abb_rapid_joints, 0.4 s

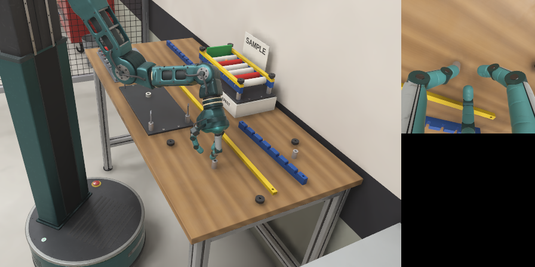R joints 0 27 79 -28 -78 -135, 572 -47 55, -2 0 -100, -69 72 1, 35, tips 0 -26 153, 22 13 152, -22 13 153. Torso joints 710. Base. Camera 829 -926 756, -26 78 -57, 93 36 7
MoveAbsJ [-0.4,26.6,78.7,-28.4,-77.9,-134.6], vmax, fine, tool0;
g_MoveTo 34.8;
Set_thumb [0.0,-25.9,152.7];
Set_index [22.5,13.0,152.4];
Set_middle [-21.8,12.6,152.6];
Set_torso [710.0];
Set_base [0.0,0.0,0.0];

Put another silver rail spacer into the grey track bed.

MoveAbsJ [0.2,30.4,70.3,-29.4,-72.7,-132.1], vmax, fine, tool0;
g_MoveTo 35.0;
Set_thumb [0.0,-25.2,152.4];
Set_index [22.5,13.0,152.3];
Set_middle [-21.9,12.6,152.5];
Set_base [-0.2,0.0,0.0];
